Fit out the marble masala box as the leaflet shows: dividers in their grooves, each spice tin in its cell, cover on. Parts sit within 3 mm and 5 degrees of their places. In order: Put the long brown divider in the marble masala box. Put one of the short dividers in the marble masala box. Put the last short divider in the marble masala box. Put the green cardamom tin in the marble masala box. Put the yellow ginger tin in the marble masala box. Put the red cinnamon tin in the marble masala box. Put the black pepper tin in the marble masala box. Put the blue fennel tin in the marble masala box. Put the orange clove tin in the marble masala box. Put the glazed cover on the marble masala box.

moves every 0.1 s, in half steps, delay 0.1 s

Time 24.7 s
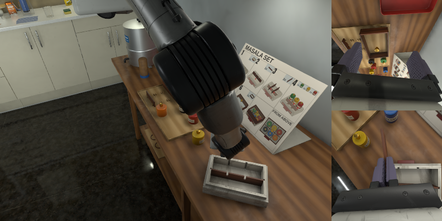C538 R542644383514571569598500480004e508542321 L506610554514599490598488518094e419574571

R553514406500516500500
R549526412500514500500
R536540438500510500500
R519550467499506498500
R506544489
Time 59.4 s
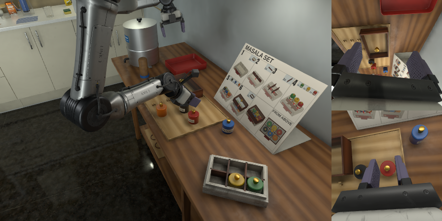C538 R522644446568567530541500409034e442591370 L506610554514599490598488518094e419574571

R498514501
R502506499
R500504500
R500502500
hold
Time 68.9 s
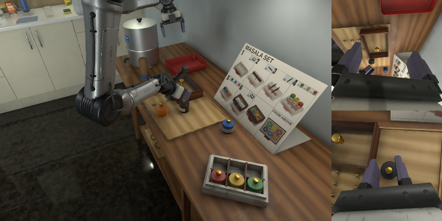C538 R515652469560565547562500422034e447595379 L506610554514599490598488518094e419574571

R500528500
R500516500
R500510500
R500504500
hold
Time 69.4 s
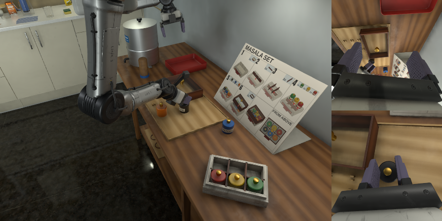C538 R515657469560565547562500422034e448596383 L506610554514599490598488518094e419574571

R500500500500500500466
R500502500
hold
hold
hold
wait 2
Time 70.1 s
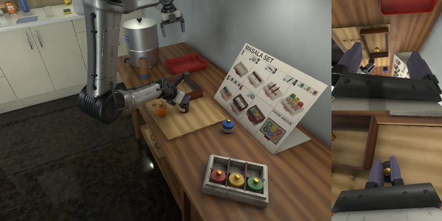C538 R515658469560565547562500422015e448596383 L506610554514599490598488518094e419574571

hold
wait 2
R499478498
R503456492500502500500
R518446465500508500500
R535448436500514500500e498488451
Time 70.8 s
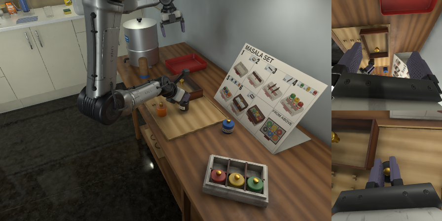C538 R515653468560565547562499421015e448596380 L506610554514599490598488518094e419574571

R547460414500518500500e498486447
R553474406500520500500e503484447
R553484401500520500500e503482449
R553488401500520500500
R553490401499522498500
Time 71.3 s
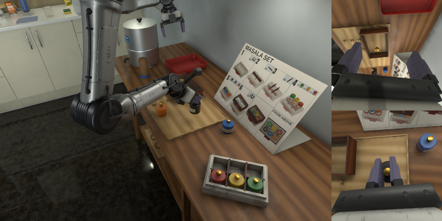C538 R529643443567565536547500412015e450591363 L506610554514599490598488518094e419574571

R555492400499522498500
R552492399500522500500
R552492399500522500500e508482462
R550492400500522500500e508484467
R551492402500520500500e513484467
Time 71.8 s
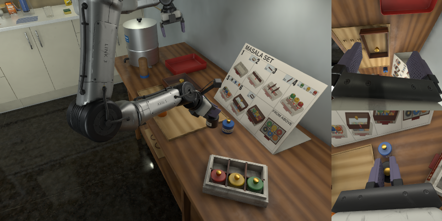C538 R542641419573565523530500405015e452587354 L506610554514599490598488518094e419574571

R553492401499520498500e517482467
R552492399499522498500e520482468
R550492400500522500500e520484470
R550494400498522501500e522486474
R553500401498520501500e524488480
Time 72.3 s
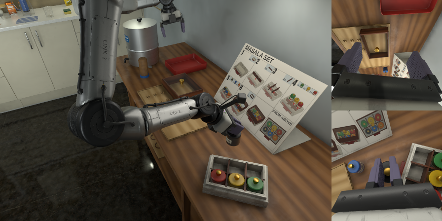C538 R555639392576564509511500401015e456582345 L506611554514599490598488518094e419574571

R550506404500520500500e526490485
R540520422500518500500
R527532444500512500500
R513530473500506500500
R503522492
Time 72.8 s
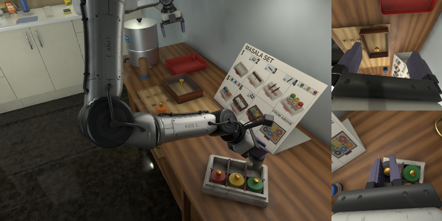C538 R567644368576565496494500400015e463581342 L506610554514599490598488518094e419574571

R500514500
R500508500
hold
hold
hold
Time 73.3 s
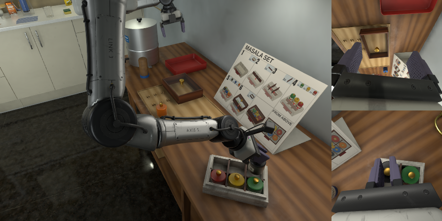C538 R568646368576565495494500400015e463582344 L506610554514599490598488518094e419574571

R500510500
R500522500
R500530500
R500532500
R502532499
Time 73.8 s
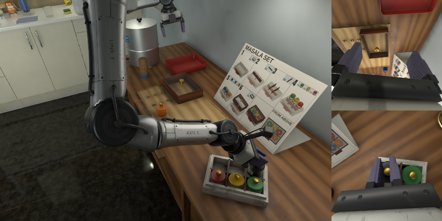C538 R568651368576565495494500400015e464583346 L506610554514599490598488518094e419574571

R500528500
R500520500
R499512498500500500515
hold
R500502500
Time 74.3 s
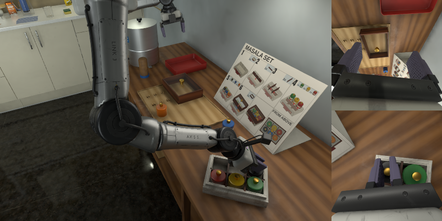C538 R568657368576565495494500400015e465586350 L506610554514599490598488518094e419574571

hold
hold
hold
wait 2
R499476503
R497454510500500500504
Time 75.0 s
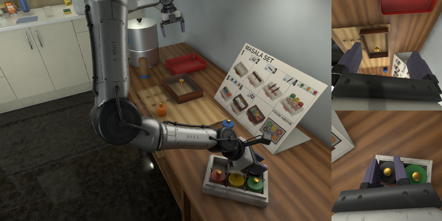C538 R568657368576565495494500400030e465586350 L506610554514599490598488518094e419574571

R493444537500496500500e485490484
R490448571500492500500
R484462595500490500500
R481474603500488500500
R480484607500488500500
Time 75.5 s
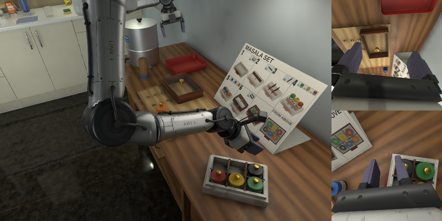C538 R565645381576565499499500400034e462585348 L506610554514599490598488518094e419574572

R483490608500488500500e494528550
R483494608500488500500
R481496609502488499500
R482502604502488499500
R481508603500488500500e500524558
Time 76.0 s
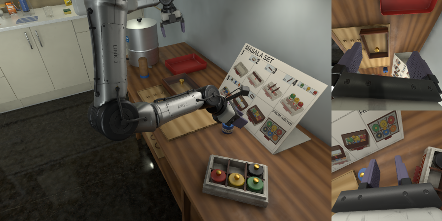C538 R560642413576565508511500401034e462593363 L506610554514599490598488518094e419574571

R485520586500490500500e499520556
R488528561500492500500e499514546
R493528531
R497520510
R501512502
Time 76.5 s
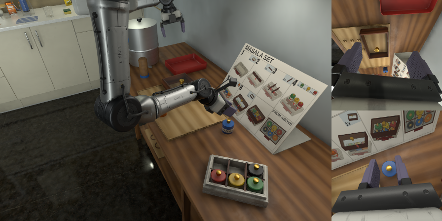C538 R557647430575565513518500402034e461596373 L506610554514599490598488518094e419574571

R502508499
hold
hold
hold
R506516500
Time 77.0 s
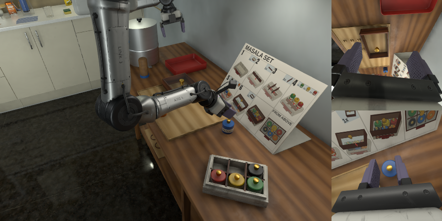C538 R557649430575565513518500402034e462596374 L506610554514599490598488518094e419574571

R513532501
R512540504
R505538502
R502528499
R502516499
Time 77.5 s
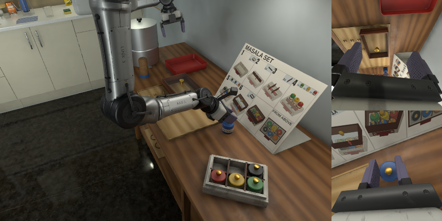C538 R559658431575565513518500402034e464597378 L506610554514599490598488518094e419574571

R500508500
R498504501
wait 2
R500500500500500500466
R500502500
hold
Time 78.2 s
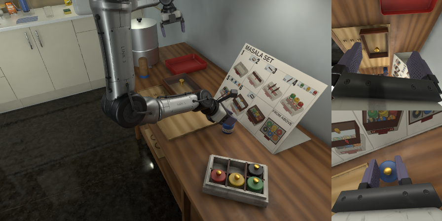C538 R559659431575565513518500402034e464598379 L506610554514599490598488518094e419574571

hold
hold
hold
hold
hold
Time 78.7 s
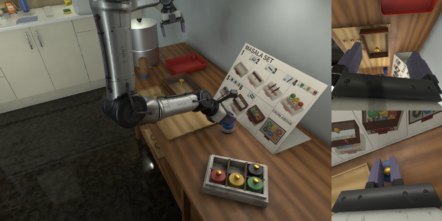C538 R559660431575565513518500402015e464598379 L506610554514599490598488518094e419574571

hold
hold
R500480500
R500458494
R497446467500504500500
R496442437500508500500e479482444
